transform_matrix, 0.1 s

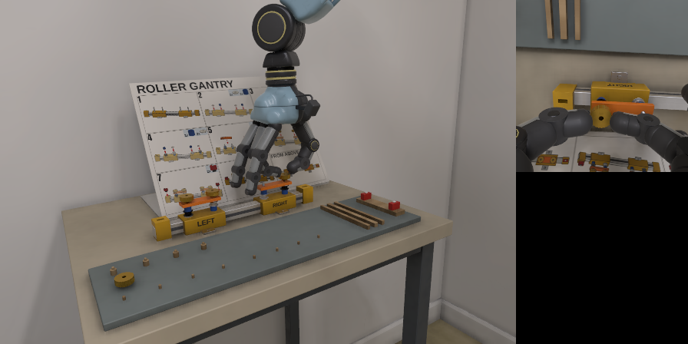R 701 -472 72, 0 0 -100, 77 64 0, 17, tips 0 -22 158, 30 95 176, 0 18 160, -30 95 176. Camera 618 261 272, 18 -95 -26, -98 -17 -5
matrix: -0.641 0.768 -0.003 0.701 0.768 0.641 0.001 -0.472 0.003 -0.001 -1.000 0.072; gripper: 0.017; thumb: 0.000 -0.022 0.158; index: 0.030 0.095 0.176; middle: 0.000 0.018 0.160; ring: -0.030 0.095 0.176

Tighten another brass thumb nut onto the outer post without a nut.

matrix: -0.284 0.959 0.000 0.703 0.959 0.284 0.003 -0.473 0.003 0.001 -1.000 0.072; gripper: 0.002; thumb: 0.000 -0.016 0.156; middle: 0.000 0.009 0.156; ring: -0.030 0.094 0.176
